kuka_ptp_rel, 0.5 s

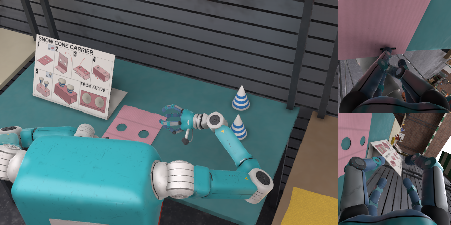R joints 22 54 -24 109 -55 47 140, 436 -163 191, 18 97 -17, 47 7 88, 50, tips 0 -31 123, 32 0 123, 0 32 123, -31 0 123. L joints 47 37 -68 121 -112 63 43, 275 16 29, -16 -54 -83, 77 -59 24, 0, tips 0 -20 112, 18 0 131, 0 -24 130, -18 0 131. Torso joints 442. Base. Camera -785 -452 1536, 67 15 -72, 15 -99 -7

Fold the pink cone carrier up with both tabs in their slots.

R: GRIP(49.8)
L: PTP_REL {A1 -4.06, A2 0.26, A3 -2.52, A4 9.12, A5 -8.56, A6 2.41, A7 7.99}
L: SET_index({index_x 2.1, index_y 0.0, index_z -0.7})
